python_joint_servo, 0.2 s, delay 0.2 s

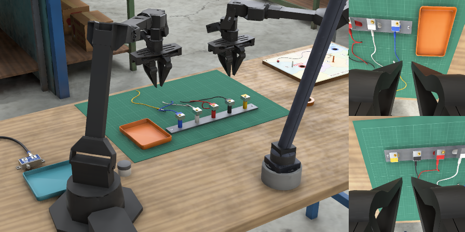R joints 47 39 50 0 91 39, 422 -78 122, 0 0 -100, -14 99 0, 15. L joints 40 23 76 0 80 48, 420 167 129, 1 -1 -100, -14 99 -1, 15. Camera -1039 736 818, 82 -35 -45, -39 -92 -1
right.servo_j([0.824, 0.679, 0.880, 0.004, 1.586, 0.686])
right.gripper.move(0.015)
left.servo_j([0.699, 0.397, 1.330, 0.001, 1.398, 0.839])
left.gripper.move(0.015)

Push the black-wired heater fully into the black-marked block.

right.servo_j([0.800, 0.668, 0.833, 0.002, 1.644, 0.666])
